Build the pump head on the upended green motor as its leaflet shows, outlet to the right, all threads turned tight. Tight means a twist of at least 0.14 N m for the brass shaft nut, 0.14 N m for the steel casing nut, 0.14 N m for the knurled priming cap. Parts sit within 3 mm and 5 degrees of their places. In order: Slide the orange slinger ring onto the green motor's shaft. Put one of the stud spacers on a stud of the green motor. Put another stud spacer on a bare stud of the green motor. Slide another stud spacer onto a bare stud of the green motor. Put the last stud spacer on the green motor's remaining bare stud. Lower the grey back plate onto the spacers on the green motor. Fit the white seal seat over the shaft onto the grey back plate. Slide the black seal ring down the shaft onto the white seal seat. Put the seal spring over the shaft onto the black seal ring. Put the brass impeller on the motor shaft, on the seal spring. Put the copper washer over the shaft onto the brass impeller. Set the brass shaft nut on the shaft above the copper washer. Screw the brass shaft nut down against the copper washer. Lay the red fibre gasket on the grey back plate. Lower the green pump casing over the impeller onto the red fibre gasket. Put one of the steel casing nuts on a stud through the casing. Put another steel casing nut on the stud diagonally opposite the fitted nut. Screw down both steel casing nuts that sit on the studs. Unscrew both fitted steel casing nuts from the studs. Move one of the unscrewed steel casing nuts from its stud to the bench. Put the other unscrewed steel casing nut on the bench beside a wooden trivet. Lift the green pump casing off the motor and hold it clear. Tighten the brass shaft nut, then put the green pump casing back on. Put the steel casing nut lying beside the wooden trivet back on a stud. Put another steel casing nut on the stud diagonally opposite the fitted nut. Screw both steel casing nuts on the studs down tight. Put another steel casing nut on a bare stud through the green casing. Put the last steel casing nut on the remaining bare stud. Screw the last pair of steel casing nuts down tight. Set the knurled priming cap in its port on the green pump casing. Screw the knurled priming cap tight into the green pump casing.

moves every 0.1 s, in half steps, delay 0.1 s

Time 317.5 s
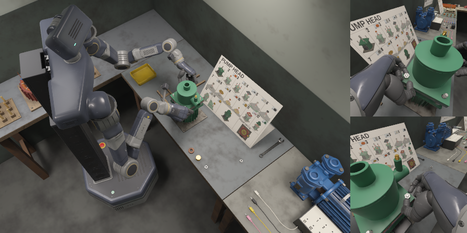C558 R502820462528579555589500455008t519530608i518561608m506543575r490540566l479539559e432818385 L504820498489579439402500518008t518468606i517432610m506457574r490459565l479461559e414813542

R468498521 L531502493500500500500i501508496
R499498523 L503498477i500502500r500500501
R511500531 L489498469i500499501l500500501
R503502540i501496498 L497500460
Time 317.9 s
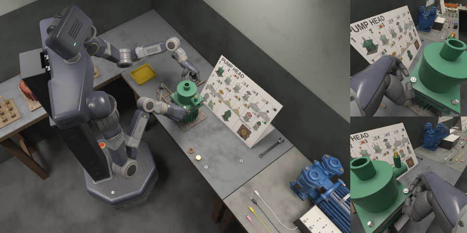C558 R499820464529579554589500454007t517533606i517565609m506543574r490540566l479539559e430820389 L508820498489579439402500518006t515469606i518439607m506457573r490459565l479461559e417811542

R506500528i501495498 L492500471t503498500
R530502501i501493497 L467500491e475514498
R529502486m500500503 L459500509
R499504482i500499500 L481506516
